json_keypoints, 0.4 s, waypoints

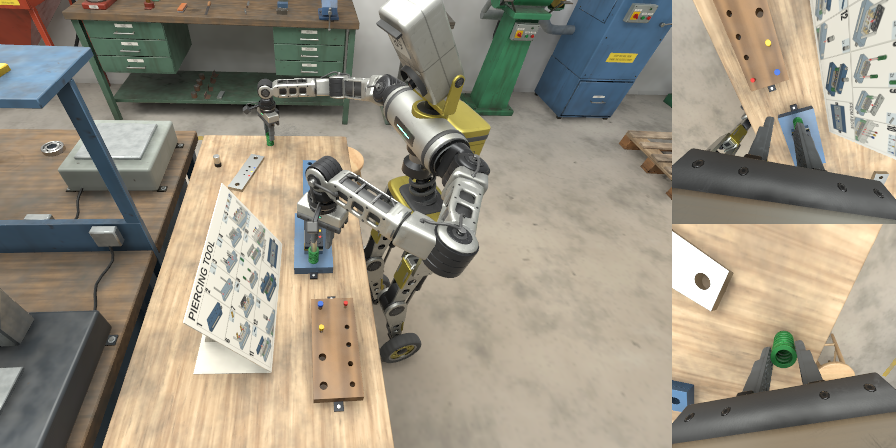R 403 -575 45, 0 0 -100, 26 -97 0, 31. L 419 219 244, 0 1 -100, 70 -71 0, 29. Base. Camera 607 769 921, -26 -64 -73, -95 32 5
{"right": {"points": [402.4, -574.8, 165.0, 396.0, -549.9, 45.0, 409.2, -599.6, 45.0]}, "left": {"points": [419.0, 218.2, 363.9, 436.3, 201.8, 243.9, 402.1, 236.3, 244.0]}, "base": [0.0, 0.0, 0.000]}

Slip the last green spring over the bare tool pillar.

{"right": {"points": [401.7, -571.8, 176.0, 399.3, -562.0, 56.0, 404.6, -581.7, 56.0]}, "left": {"points": [419.1, 218.2, 363.9, 436.4, 201.7, 243.8, 402.1, 236.2, 244.0]}}
